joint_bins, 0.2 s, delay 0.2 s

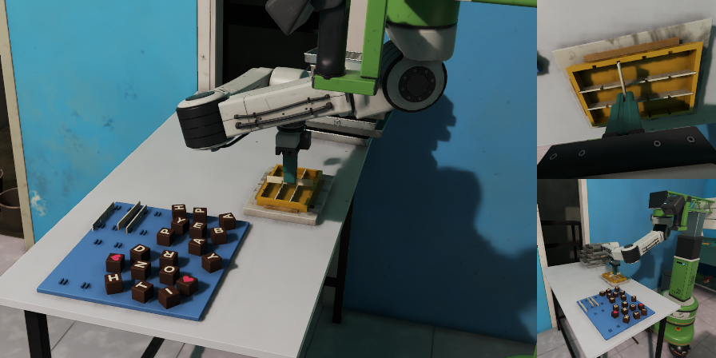R joints -19 75 102 118 -74 -87 80, 578 -234 65, -5 0 -100, 0 -100 0, 1. Torso joints 388. Base. Camera 288 1256 811, 20 -87 -45, -97 -24 4

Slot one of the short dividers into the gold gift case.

128 128 129 127 129 129 130 1 128 128 128 128
